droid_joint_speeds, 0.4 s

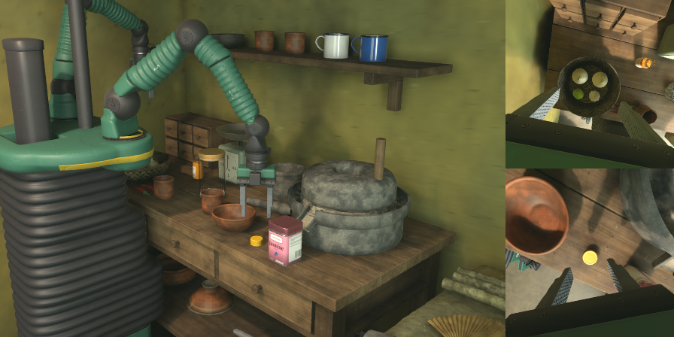R joints 62 44 3 106 -4 31 -96, 279 -567 882, 0 0 -100, 64 -77 0, 64. L joints 2 8 -12 109 2 63 -15, 421 278 1124, 0 0 -100, 0 -100 0, 110. Torso joints 692. Base. Camera -730 -1642 1471, 65 70 -29, 74 -68 0

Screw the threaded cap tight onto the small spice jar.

[-0.01, 0.28, -0.02, -0.08, -0.02, -0.20, 0.02, 0.41, 0.00, 0.00, 0.00, 0.00, 0.00, 0.00, 0.00, 0.00, 0.000, 0.000, 0.000, 0.000]
